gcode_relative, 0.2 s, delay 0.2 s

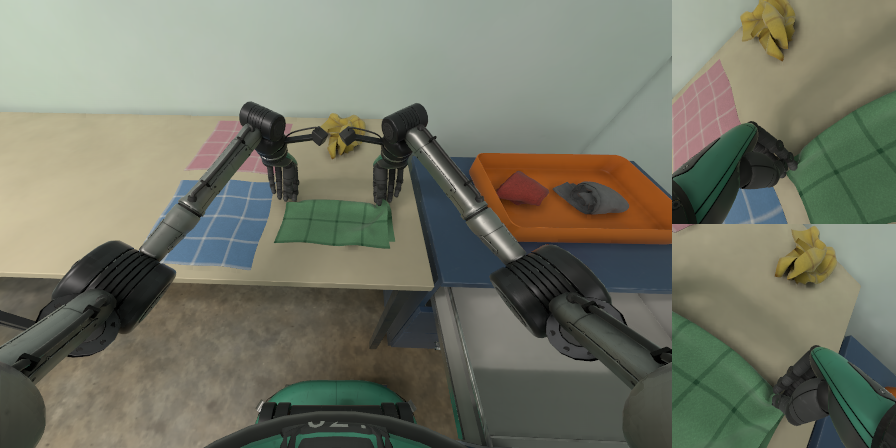R 574 -109 819, -38 1 -93, 93 -4 -38, 0, tips 16 35 124, 21 49 125, 3 47 125, -13 47 122, -28 49 109. L 579 119 820, -37 2 -93, -93 3 37, 0, tips 15 -56 119, 25 -46 124, 4 -46 123, -13 -50 121, -27 -53 109. Base. Head 0 45. Camera 136 0 1283, 61 0 -79, 0 -100 0

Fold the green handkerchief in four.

T1 G91 G1 X8.3 Y0.1 Z-5.5 A0.0 B0.8 C0.0 S0.0
T2 G91 G1 X8.3 Y0.4 Z-5.5 A0.0 B1.6 C0.0 S0.0
T2 M100 (thumb) -1.9 6.5 2.2
T2 M100 (index) 0.8 -2.7 2.4
T2 M100 (middle) 0.1 -1.6 0.9
